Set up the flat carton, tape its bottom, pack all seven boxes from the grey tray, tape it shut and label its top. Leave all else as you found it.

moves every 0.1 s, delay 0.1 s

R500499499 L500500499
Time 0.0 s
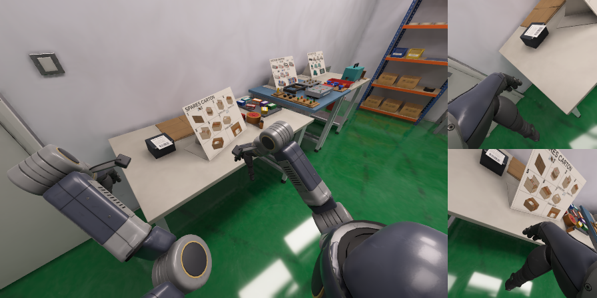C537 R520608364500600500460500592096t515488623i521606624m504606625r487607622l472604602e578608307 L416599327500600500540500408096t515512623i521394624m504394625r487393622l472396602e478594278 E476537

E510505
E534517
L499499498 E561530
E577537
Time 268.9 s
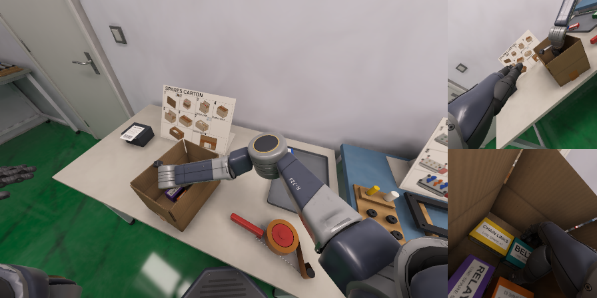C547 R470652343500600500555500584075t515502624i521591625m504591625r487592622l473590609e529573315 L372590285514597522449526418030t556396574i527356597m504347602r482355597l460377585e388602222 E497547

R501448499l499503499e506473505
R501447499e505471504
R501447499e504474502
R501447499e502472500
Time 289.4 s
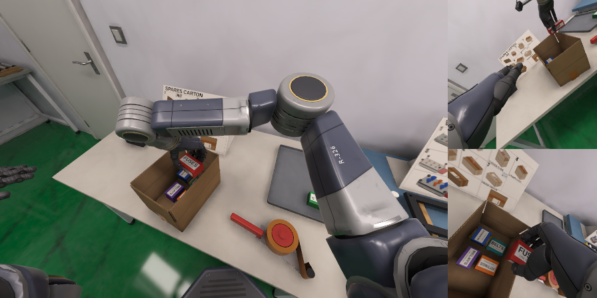C547 R467599329493599490558512581040t515518624i521573626m504573625r488572622l473571609e535539315 L371590285514597522449526418030t556396574i527356597m504347602r482355597l460377585e388602221 E497547

R481541492
R493550496
R500553499e492527501
R502554499
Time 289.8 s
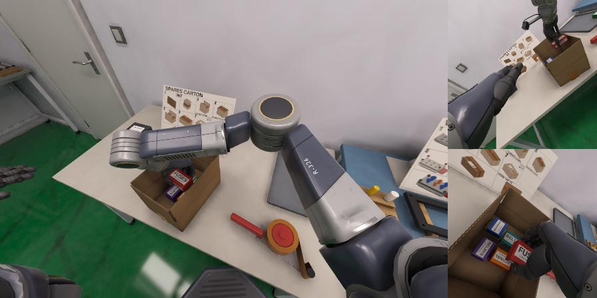C547 R459618326493599489555513583040t515518624i521573626m504573625r488572622l473571609e525549314 L372589286514597522449526418030t556396574i527356597m504347602r482355597l460377585e388602221 E497547

R502553499
R501550499
R501545499
R501533499
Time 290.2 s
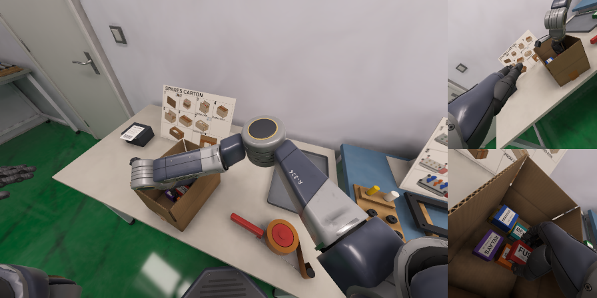C547 R460640327493599489555513583040t515518624i521573626m504573625r488572622l473571609e523561314 L372589285514597522449526418030t556396574i527356597m504347602r482355597l460377585e388602221 E497547

R501521499
R501510499501500500500
hold
hold
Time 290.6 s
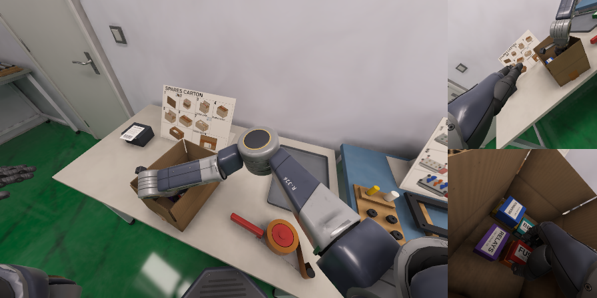C547 R459649327493599490555512583040t515518624i521573626m504573625r488572622l473571609e522568313 L372589285514597522449526418030t556396574i527356597m504347602r482355597l460377585e388602221 E497547

hold
Rt500516497i500491498m500495498r500498500
Rt500505500i500497500m500498500r500499500
Rt500499500i500501500m500501500r500501500l500501500
Rt500498500i500502500m500502500r500502500l500503500
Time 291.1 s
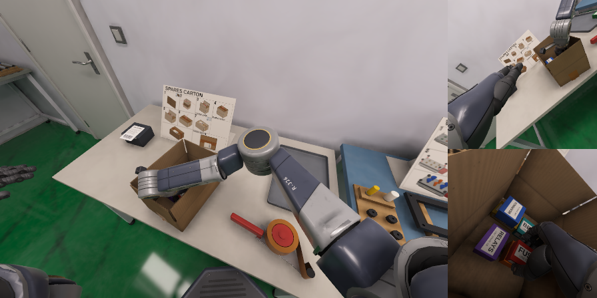C547 R460649327493599490555512583042t515517624i521573626m504573625r488572622l473571609e522568313 L372589286514597522449526418030t556396574i527356597m504347602r482355597l460377585e388602221 E497547

Rt500498500i500504500m500504500r500504500l500504500
Rt500497500i500504500m500505500r500505500l500505500
Rt500491500i500511500m500511500r500512500l500513500
Rt500493500m500509500
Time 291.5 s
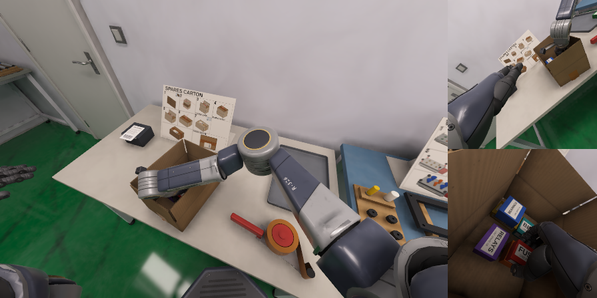C547 R460649327493599490555512583049t515514624i521578626m504578625r488577622l473576610e522568313 L372589286514597522449526418030t556396574i527356597m504347602r482355597l460377585e388602221 E497547

Ri500506500
Rl500504500
hold
hold
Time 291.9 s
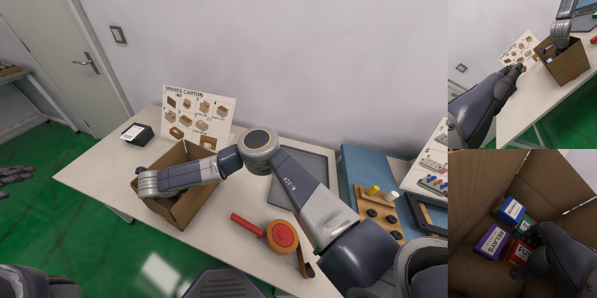C547 R460649326493599490555512583063t515508624i521586626m504586625r488586622l473588609e522568313 L372589285514597522449526418030t556396574i527356597m504347602r482355597l460377585e388602221 E497547

R501496499
R501478499l499501500
R501459500e505477504
R501449500e505471504
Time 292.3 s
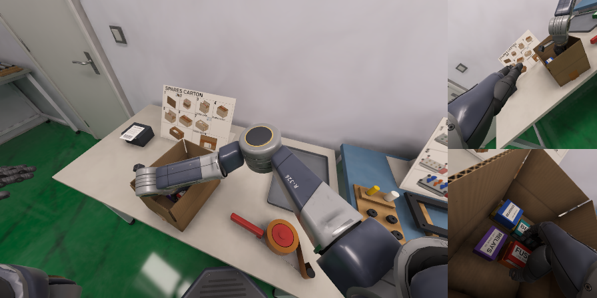C547 R460642326493599490554512583063t515507624i521586626m504586625r488586622l472589609e522566313 L372589285514597522449526418030t556396574i527356597m504347602r482355597l460377585e388602221 E497547

R501447499l500501500e504471502
R501446498e505473501
R502446499e505474500
R506447499l500499500e506472499
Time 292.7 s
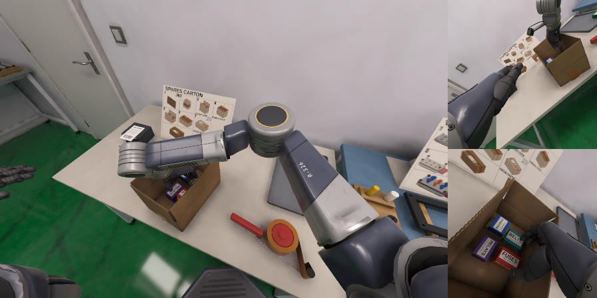C547 R460619326493599490554512583063t515507624i521586626m504586625r488586622l472590609e525554315 L372589285514597522449526418030t556396574i527356597m504347602r482355597l460377585e388602221 E497547

R512450499500499499500e511471499
R526460499e523466500
R540472499501499500500e537471503
R549486500501499500500e545481504
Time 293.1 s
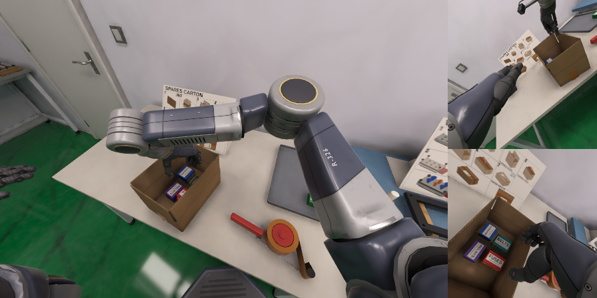C547 R468600327494599491554511584063t515507624i521586626m504586625r488586622l472589609e532540315 L372589286514597522449526418030t556396574i527356597m504347602r482355597l460377585e388602221 E497547

R553495500501498499500e548489503
R554499499e549493501
R554500499500499499500e550494497
R554500499501499499500e551494493
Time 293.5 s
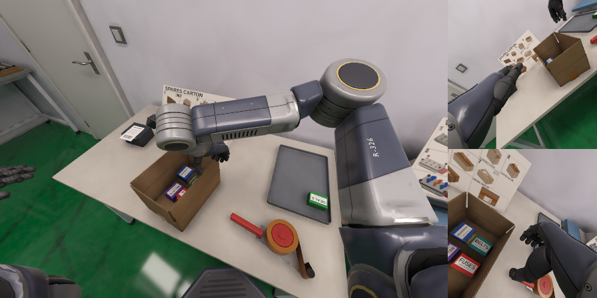C547 R490598326494600492552510585063t515507624i521586626m504586625r488586622l472589609e552534316 L371589285514597522449526418030t556396574i527356597m504347602r482355597l460377585e388602221 E497547

R554499499501499499500e552498489
R554499499501498499500e553503486
R554500499e554510483
R554500499501499499500e555518480
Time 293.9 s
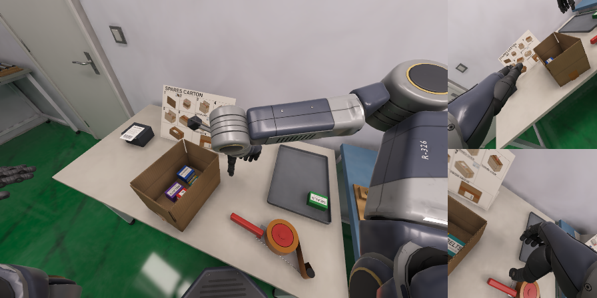C547 R513598327496600494550507586063t515507624i521586626m504586625r488586622l472589609e576533311 L371589285514597522449526418030t556396574i527356597m504347602r482355597l460377585e388602221 E497547

R554500499501499499500e554524475
R554500499501499499500e553527469
R554500499501499499500e551524461
R554501499501499499500
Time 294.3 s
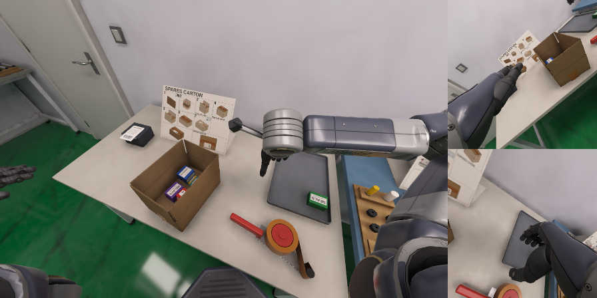C547 R536598326497600495548506587063t515507624i521586626m504586625r488586622l472589609e600543300 L371589285514597522449526418030t556396574i527356597m504347602r482355597l460377585e387602221 E497547

R554503499501499499500e542505444
R552510499501498499500e535505441
R549518499e528511443
R545527499501499499500
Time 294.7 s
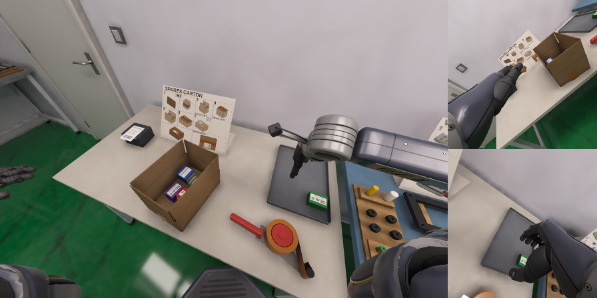C547 R559601327498600496546504589063t515507624i521586626m504586625r488586622l472589609e619548276 L371589286514597522449526418030t556396574i527356597m504347602r482355597l460377585e387602222 E497547

R541533499502499499500
R537537499502499499500e511522457
R535539499502499499500e506520462 Le500501500
R535540499e503520465 Le501500500
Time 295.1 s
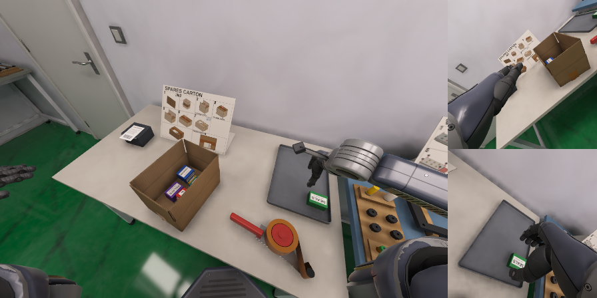C547 R576615327499600498545502589063t515507624i521586626m504586625r488586622l472589609e626556255 L371589286514597522449526418030t556396574i527356597m504347602r482355597l460377585e387601222 E497547

R535540499501499500500e500520468
R535540499501499499500e499518472
R532538498502499499500e497515478
R520523498e498508486
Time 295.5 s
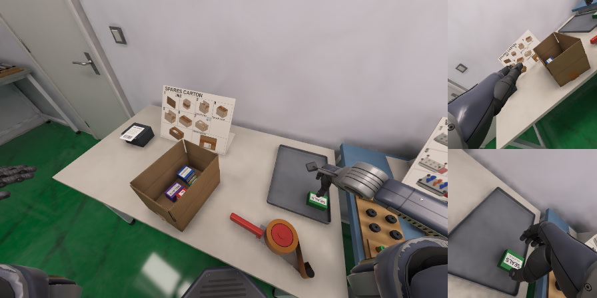C547 R591634327500600499543501590063t515507624i521586626m504586625r488586622l472589609e626565241 L371589286514597522449526418030t556396574i527356597m504347602r482355597l460377585e387602222 E497547

R507507499e499504495
hold
R500499499500500500500
hold
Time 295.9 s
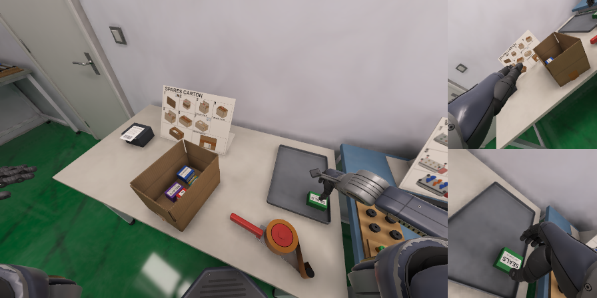C547 R595638327500600500543500590063t515507624i521586626m504586625r488586622l472589609e625568238 L371590286514597522449526418030t556396574i527356597m504347602r482355597l460377585e387602222 E497547

hold
R501519500t500496500i500504500m500504500r500504500l500503499
R502537500
R501541500
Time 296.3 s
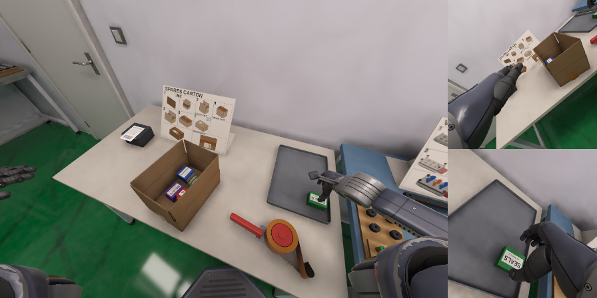C547 R595643327500600500543500590067t515506624i521588626m504588625r488588622l472590609e625570238 L371590286514597522449526418030t556396574i527356597m504347602r482355597l460377585e387602222 E497547

R501535499t500499500l500501500e495522501
R500527499
R500518499
R500509499
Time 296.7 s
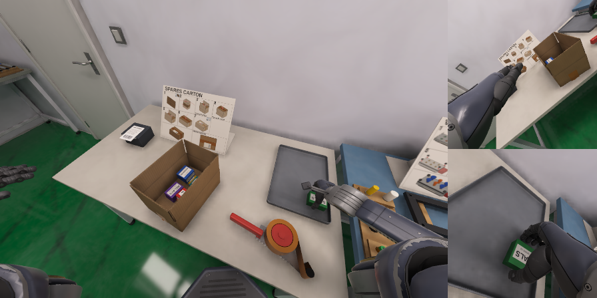C547 R595657327500600500543500590071t515504624i521590626m504590625r488590622l472592608e623580238 L371589286514597522449526418030t556396574i527356597m504347602r482355597l460377585e387602222 E497547

hold
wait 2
Rt500509500i500494500m500492500r500492500l500492501
Rt500512500i500490500m500488500r500488500l500488501
Rt500512500i500490500m500488500r500488500l500489500
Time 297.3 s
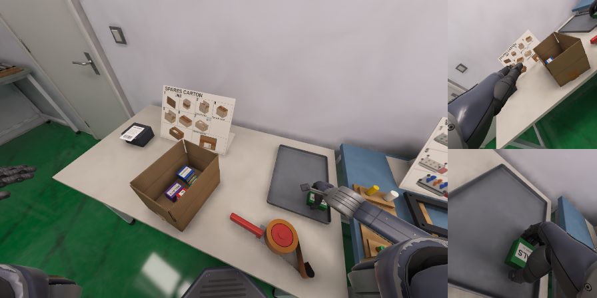C547 R595659327500600500543500590068t515505624i521588626m504588625r488588622l473589609e622582238 L371589286514597522449526418030t556396574i527356597m504347602r482355597l460377585e387602222 E497547

Rt500504500i500495500m500495500r500495500l500497500
Rt500498500i500495500m500501500r500500499l500498500
R500500499t500506499i500497499m500498499r500499500l500497500
Rt501520497i500491498m500494498r500498500
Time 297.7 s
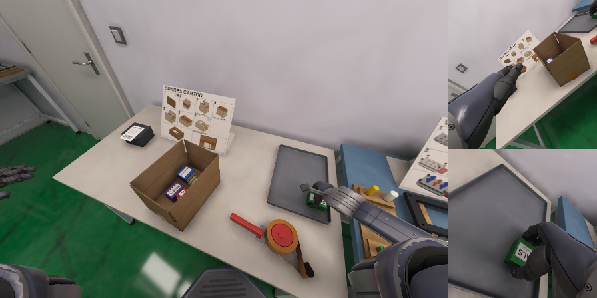C547 R595659327500600500543500590053t515512625i521580626m504580626r488579622l473580609e622582238 L371589286514597522449526418030t556396574i527356597m504347602r482355597l460377585e387602222 E497547

Rt502533493i499486497m500491498r500496500
R500488499t502533492i499484497m500491498r500495499
R498467500i499483497m500489498l500498500
R495452500500501500500t501529493e507472504
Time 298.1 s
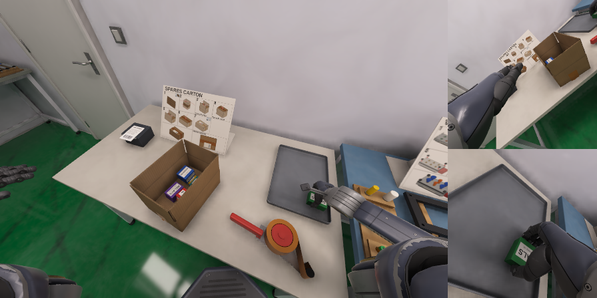C547 R595657327500600500543500590048t516515624i521579625m504578625r487578622l472577609e623581238 L371589286514597522449526418030t556396574i527356597m504347602r482355597l460377585e387602222 E497547

R489448500t500526495i500485498m501491499e507469508
R486449501500501500500t499523496i500487499m501492499r500497500e505471512
R485450502t498520497i500489499m501493499e504472513
R485450502500501500500t498517497i500491499m500494499r500498500e503471514
